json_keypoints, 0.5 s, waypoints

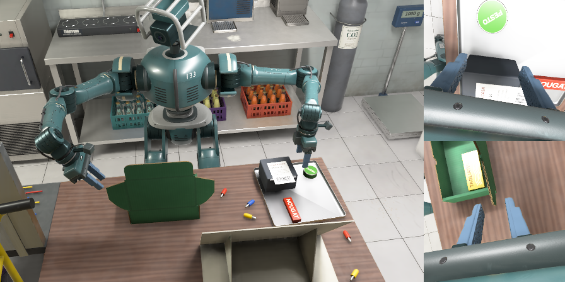R 594 -239 236, -2 52 -85, 100 2 -1, 32. L 392 474 115, 0 0 -100, 100 2 0, 75. Base. Camera 1486 67 1132, -77 4 -64, 6 100 0
{"right": {"points": [596.0, -301.5, 338.2, 567.9, -239.4, 236.2, 619.5, -238.2, 235.7]}, "left": {"points": [391.5, 474.0, 235.2, 439.6, 474.8, 115.3, 344.2, 472.5, 115.0]}, "base": [0.0, 0.0, 0.000]}

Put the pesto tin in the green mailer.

{"right": {"points": [596.0, -301.4, 338.3, 567.8, -239.4, 236.2, 619.4, -238.2, 235.7]}, "left": {"points": [377.9, 521.7, 230.3, 425.2, 523.0, 110.1, 329.8, 520.7, 110.5]}, "base": [-0.2, 0.0, 0.000]}
